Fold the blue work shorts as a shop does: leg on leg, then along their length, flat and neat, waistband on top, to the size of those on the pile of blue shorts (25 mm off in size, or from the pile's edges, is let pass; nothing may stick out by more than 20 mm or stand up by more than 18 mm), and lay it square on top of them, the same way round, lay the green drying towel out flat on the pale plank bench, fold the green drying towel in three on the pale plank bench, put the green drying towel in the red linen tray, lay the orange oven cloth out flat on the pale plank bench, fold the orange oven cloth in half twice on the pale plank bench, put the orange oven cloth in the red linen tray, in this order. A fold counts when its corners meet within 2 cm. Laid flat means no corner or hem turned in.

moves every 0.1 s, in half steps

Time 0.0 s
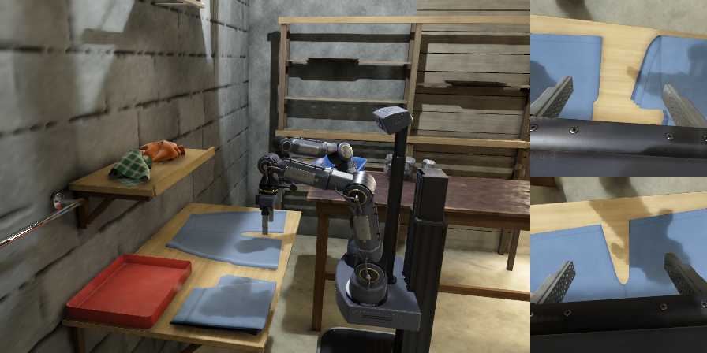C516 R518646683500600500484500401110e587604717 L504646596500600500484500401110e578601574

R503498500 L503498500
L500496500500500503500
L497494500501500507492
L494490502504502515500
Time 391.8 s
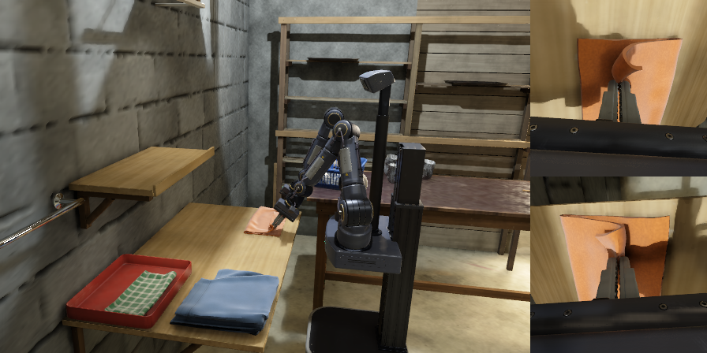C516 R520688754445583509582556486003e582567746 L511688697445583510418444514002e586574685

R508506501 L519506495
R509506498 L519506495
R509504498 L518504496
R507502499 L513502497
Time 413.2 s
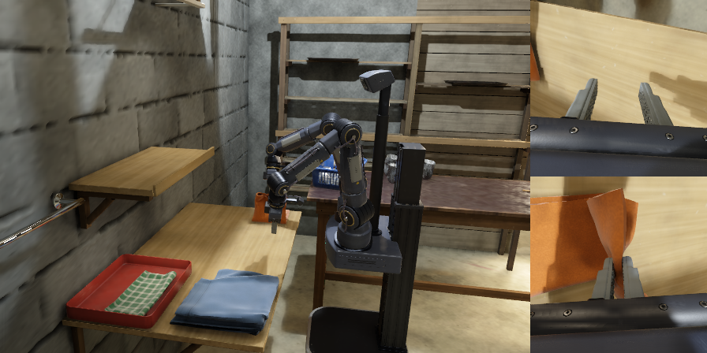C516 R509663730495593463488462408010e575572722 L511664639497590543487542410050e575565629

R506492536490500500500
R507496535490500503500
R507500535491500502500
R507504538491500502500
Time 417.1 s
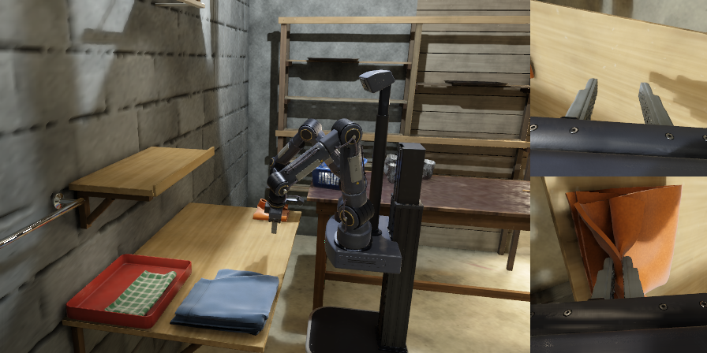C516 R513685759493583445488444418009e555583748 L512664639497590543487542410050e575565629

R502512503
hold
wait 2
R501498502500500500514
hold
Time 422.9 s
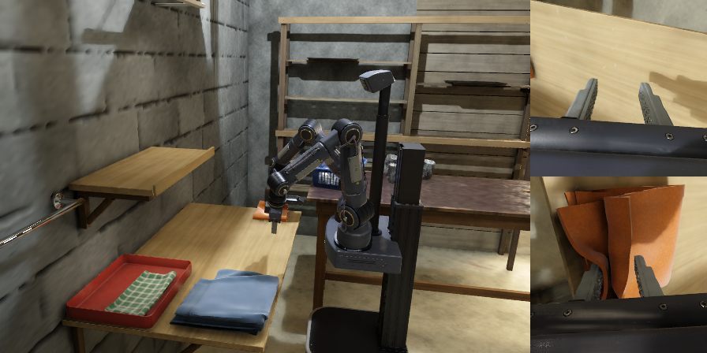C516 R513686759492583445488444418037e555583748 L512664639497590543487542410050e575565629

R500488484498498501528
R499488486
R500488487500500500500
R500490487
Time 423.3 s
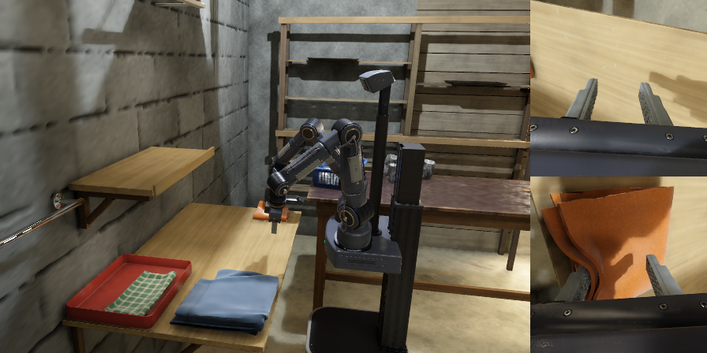C516 R513684756493583445489444418065e556581747 L512664639497590543487542410050e575565629

R500490487
hold
R502496496
hold
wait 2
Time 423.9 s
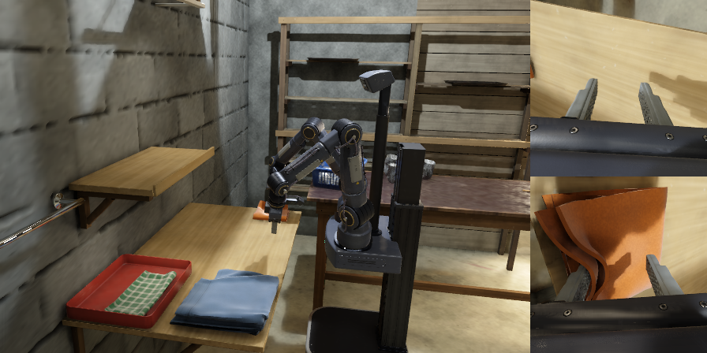C516 R513683754493583445489444418065e558580746 L512664639497590543487542410050e575565629

R503500508503500500500e495504494
R504502515507500499500
R506504523512500498500
R505504529514500499500
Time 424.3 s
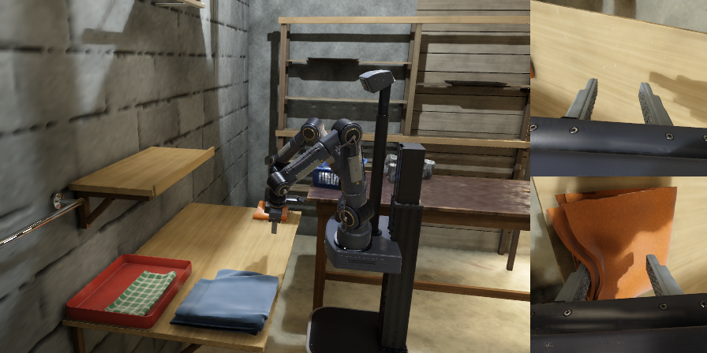C516 R513683757493586449488449415065e557581744 L512664639497590543487542410050e575565629

R505506529516500498500
R506506526519500498500
R505506522519500498500
R506506521520500497500
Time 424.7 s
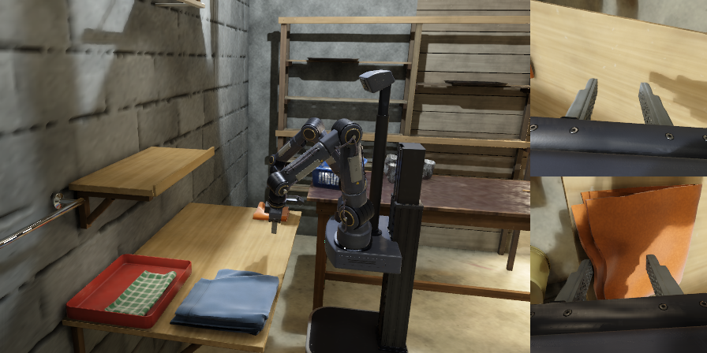C516 R514685763495592461488460409065e557580742 L512664639497590543487542410050e575565629

R506506521520500497500
R506506521520500497500
R505504522519500498500e496506470
R505504519519500498500
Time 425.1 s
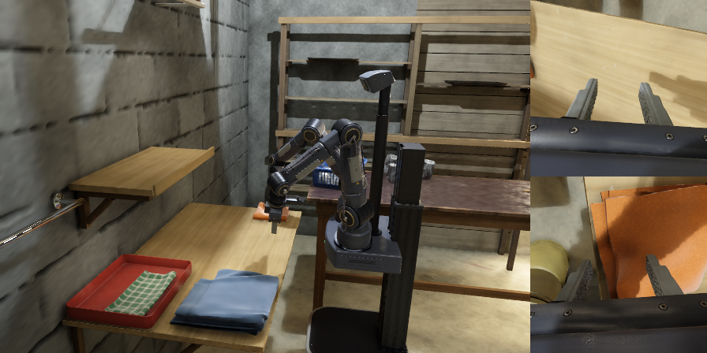C516 R515686767497596474487474404065e557581736 L512664639497590543487542410050e575565629

R505504516517500499500
R503502510512500498500
R502500506507500499500
hold
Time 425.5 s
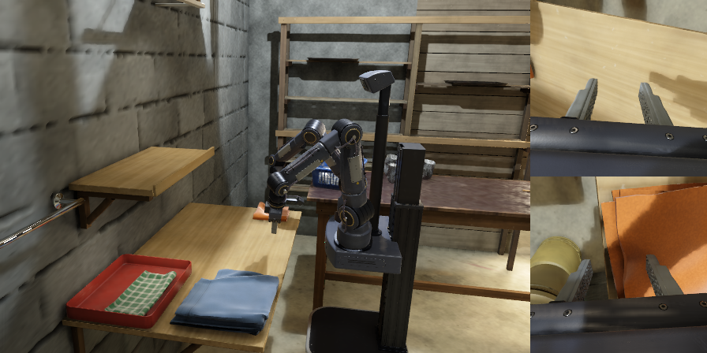C516 R515687769497598481487481403065e557582732 L511664639497590543487542410050e575565629

hold
hold
R508500501496500501500
R516502498493500501500
R525504496491500502500
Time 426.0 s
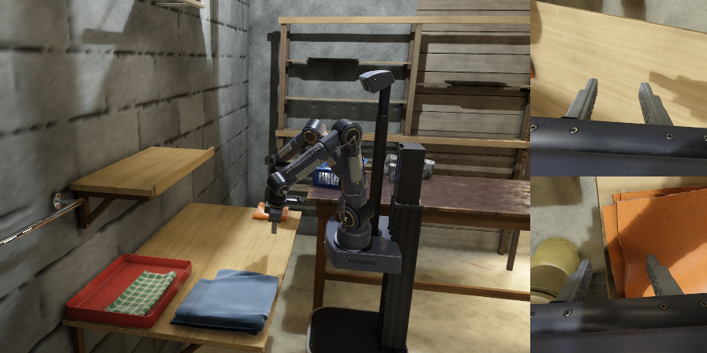C516 R516687769497598479487479403065e558581734 L512664639497590543487542410050e575565629

R531504491488500502500
R534504491487500503500
R535504493486500501500
R535504493486500501500
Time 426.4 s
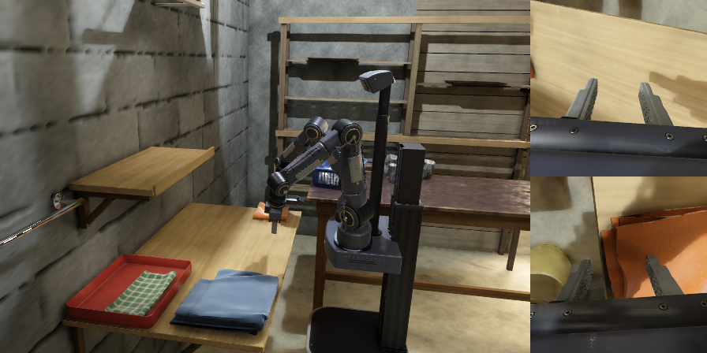C516 R523688767496596471487470405065e560578739 L512664639497590543487542410050e575565629

R532502492487500503500e506494521
R528502493490500503500e505496516
R522502495493500501500
hold
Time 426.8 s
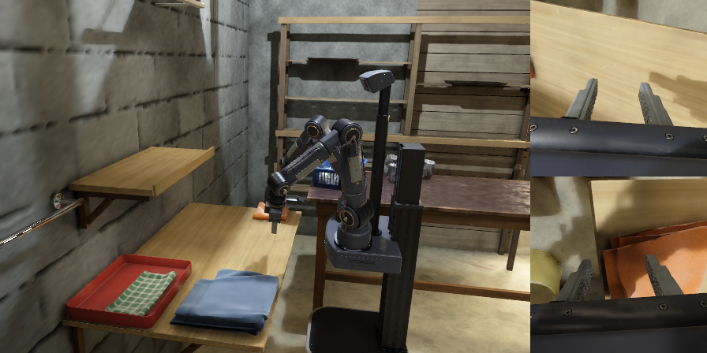C516 R528689766495593464487463408065e562577743 L512664639497590543487542410050e575565629

hold
hold
R500500497
R499500496
R499502493503500500500
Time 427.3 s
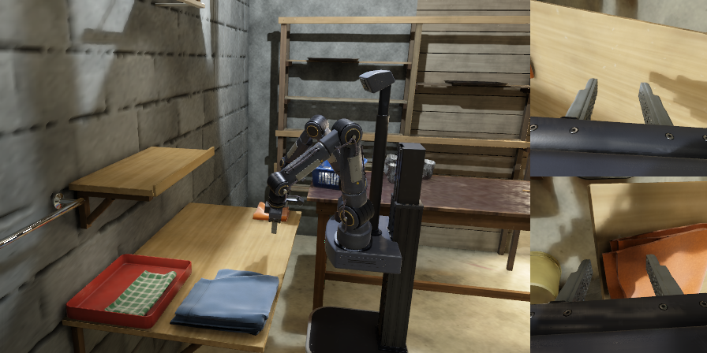C516 R528689765495593463487463408065e562577743 L512664639497590543487542410050e575565629

R498502491504500499500
R500502490504500499500
R498502491506500501500
R500502490
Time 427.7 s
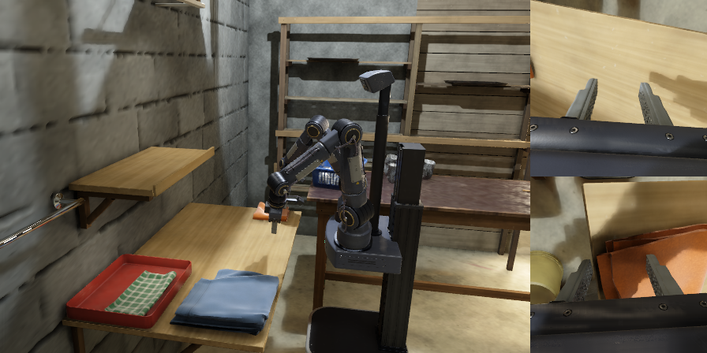C516 R528690763495594466487466407065e562577740 L512664639497590543487542410050e575565629

R500500490503500500500
R503500490
R503498490502500499500
R505498491
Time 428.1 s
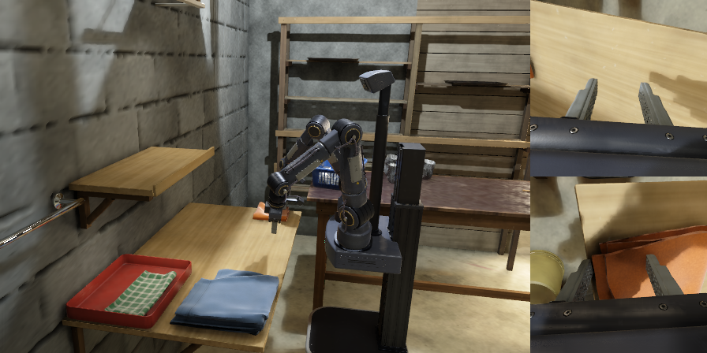C516 R528690761496595468487467406065e563577738 L512664639497590543487542410050e575565629

R507498489
R510500490
R510500490
R509498493
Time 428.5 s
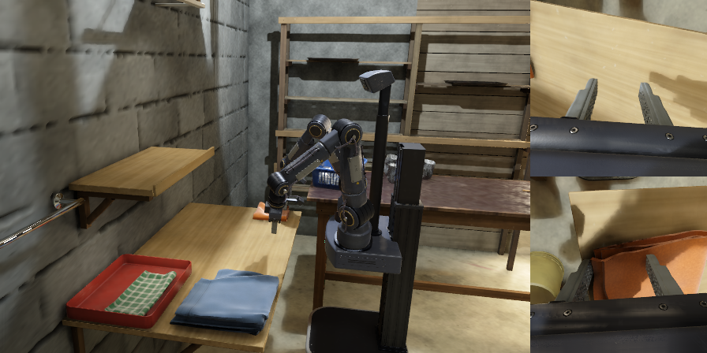C516 R529690759496595468487468406065e564576737 L512664639497590543487542410050e575565629

R508498494
hold
hold
hold
R501498502498500501500
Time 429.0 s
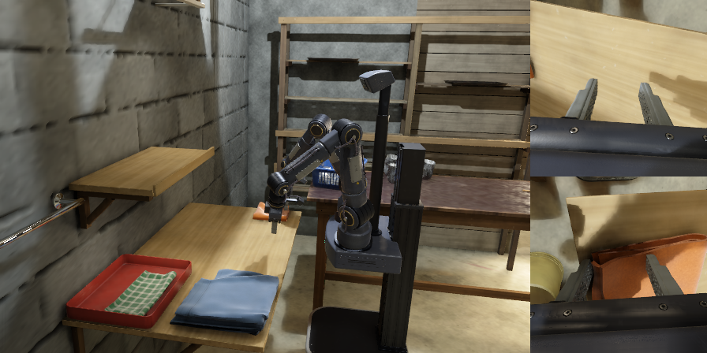C516 R530690758496595468487468406065e565575737 L512664639497590543487542410050e575565629

R501496502494500502495
R501492504491500502500
R502490506488500502491
R502490506486500501500
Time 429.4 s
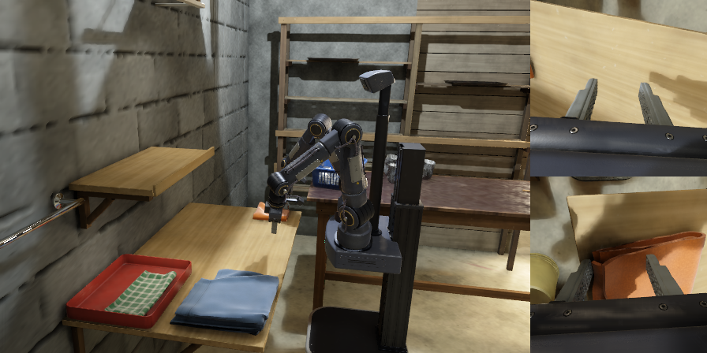C516 R530689759495593463487462408060e565575740 L512664639497590543487542410050e575565629

R499492506481500502492
R499492506481500502500
R499492506482500504496
R500490503482500504500e487510526
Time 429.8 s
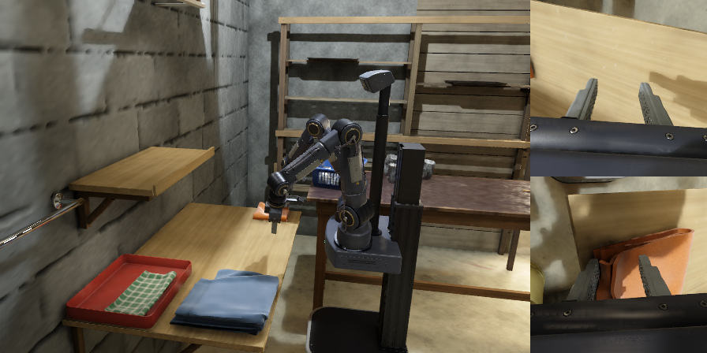C516 R529687760494587452488451414048e563576748 L512664639497590543487542410050e575565629

R498492504482500504496
R498494504484500502500
R498494501483500501495
R497494500481500502500
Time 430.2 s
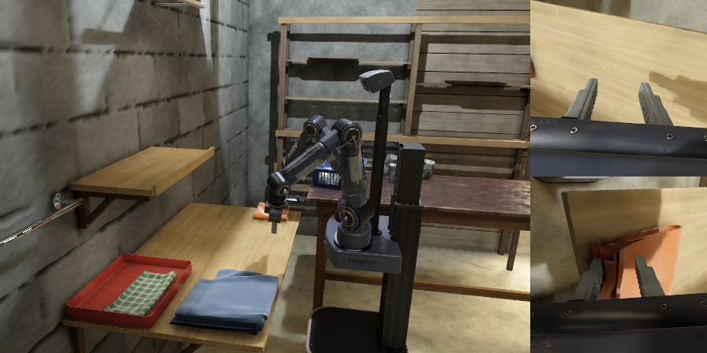C516 R529686760492581441489441420039e561579753 L512664639497590543487542410050e575565629

R496496498482500504497
R496498495485500504500
R498500494487500503500
R499500496488500502500
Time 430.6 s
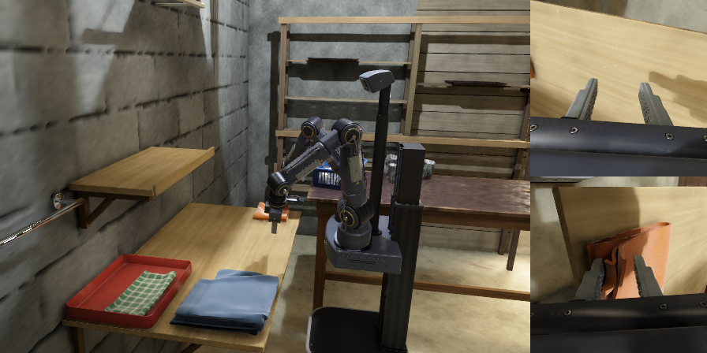C516 R528686760491573433490432427036e559581758 L512664639497590543487542410050e575565629

R498500497493500501500
hold
R502500499498500501497
hold
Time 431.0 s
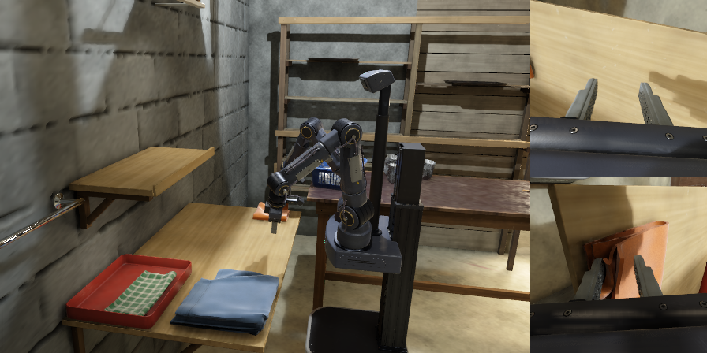C516 R527686759491571430490430430036e558582759 L512664639497590543487542410050e575565629

hold
hold
hold
hold
R500498500500500500493
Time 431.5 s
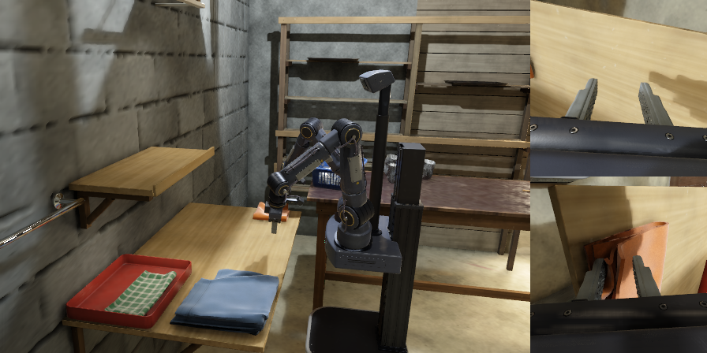C516 R527686759490571430491429430027e558583759 L512664639497590543487542410050e575565629

hold
hold
hold
R503500500500500500492
R502502503
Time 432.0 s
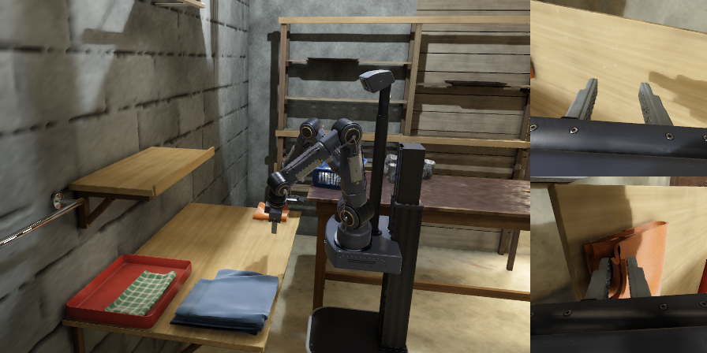C516 R527686759490571430491429430018e558583759 L512664639497590543487542410050e575565629

R504504505500500500493
R502504506
R502504506500500500496
R502504506
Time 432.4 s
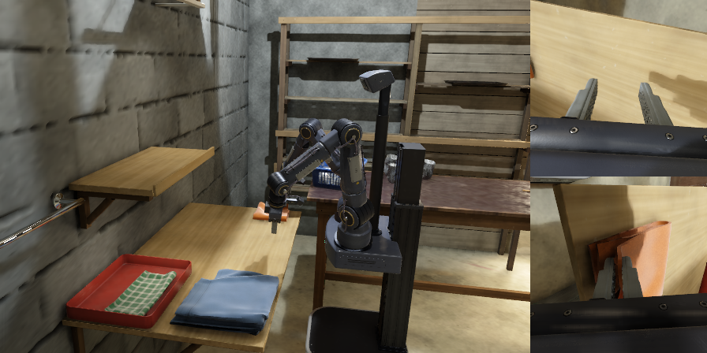C516 R527687760490571430491429430008e557583760 L512664639497590543487542410050e575565629

R504506505
R504504505
R502502503500500500497
R501500502500500500507
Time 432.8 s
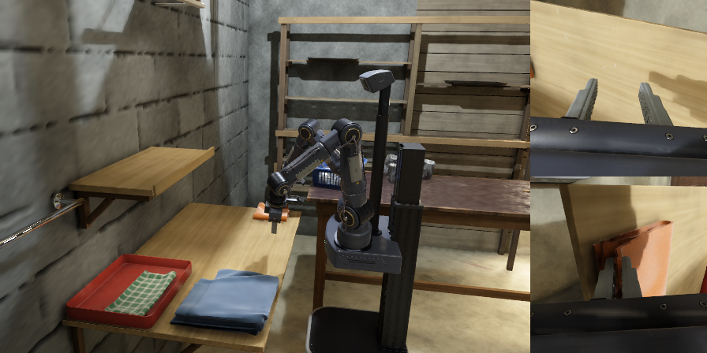C516 R528688761490570430490429430007e556584761 L512664639497590543487542410050e575565629

hold
hold
hold
hold
R502494499
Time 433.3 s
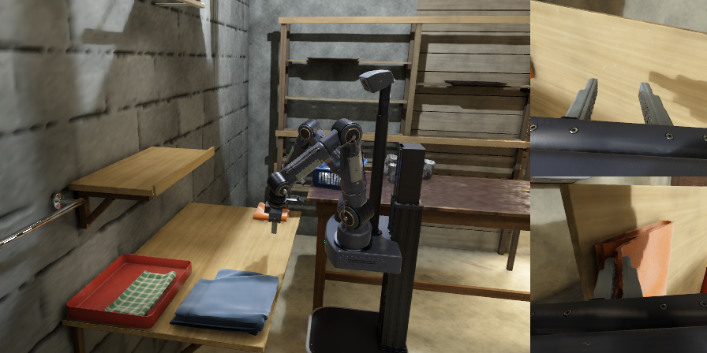C516 R528688761491570430490429430008e556584761 L512664639497590543487542410050e575565629

R502488499503500500500
R502478496
R502472493504500499500
R501468492504500499500e521478478
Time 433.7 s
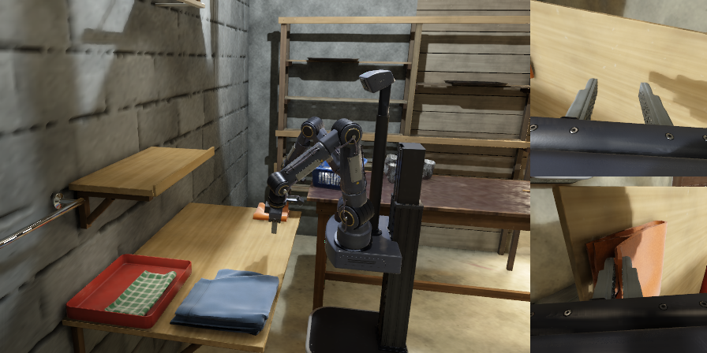C516 R528684761491572431490430429008e559581759 L512664639497590543487542410050e575565629

R500464490506500498500e526476474
R500462487507500499500e529474475
R500464487507500499500e531474478
R500466484507500499500
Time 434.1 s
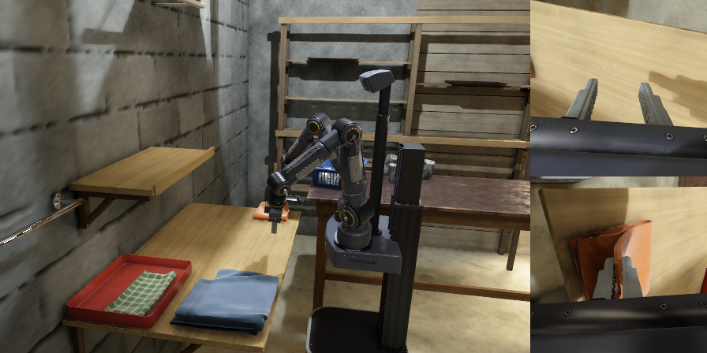C516 R527677758491575435490434426008e565576754 L512664639497590543487542410050e575565629

R501468482509500498500
R499468480510500500500
R499470476512498498500
R499470476512498498500
